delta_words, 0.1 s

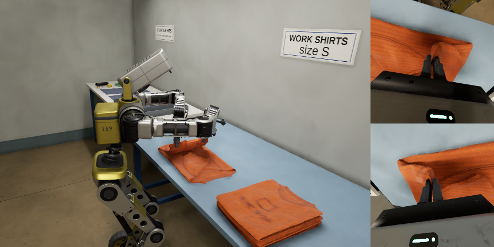R 121 627 1452, -18 93 31, 45 36 -82, 5. L -37 627 1376, -7 99 12, -48 -14 87, 8. Base. Camera 724, 1 34 94, 100 -2 0

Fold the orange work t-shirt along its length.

R right 12 near 22 tipaway 0 close 1 L right 11 near 21 tipaway 0 B500500500
